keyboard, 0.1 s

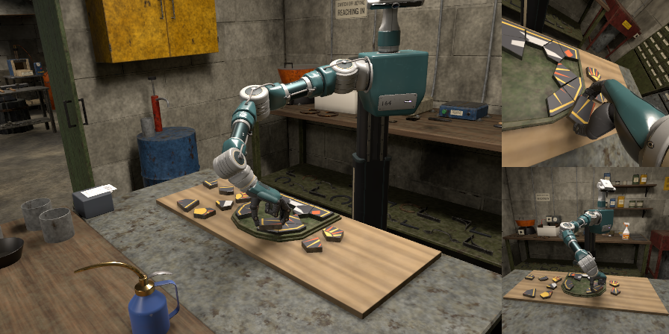R 21 547 1107, -1 100 -1, 99 1 14, 58, tips 15 13 125, 24 85 125, 7 86 125, -10 42 56, -22 42 50. Base. Camera 636, -2 32 95, 100 6 0

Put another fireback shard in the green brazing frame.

> a9 r1 w20 q3 x15
